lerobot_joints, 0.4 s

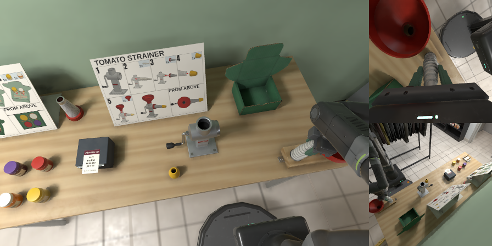R joints 18 20 107 0 54 -78, 381 -170 135, -1 0 -100, -87 49 1, 38. Torso joints 410. Base. Camera 217 277 844, 42 -4 -90, -16 -99 -3
{"j1.pos": 17.6, "j2.pos": 19.6, "j3.pos": 106.6, "j4.pos": 0.1, "j5.pos": 54.1, "j6.pos": -78.2, "grip.pos": 35, "t1.pos": 410.3, "forward.pos": 0.0, "left.pos": 0.0, "turn_left.pos": 0.0}

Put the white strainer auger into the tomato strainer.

{"j1.pos": 17.6, "j2.pos": 18.5, "j3.pos": 106.1, "j4.pos": 0.1, "j5.pos": 55.8, "j6.pos": -78.2, "grip.pos": 0, "t1.pos": 410.4, "forward.pos": 0.0, "left.pos": 0.1, "turn_left.pos": 0.0}
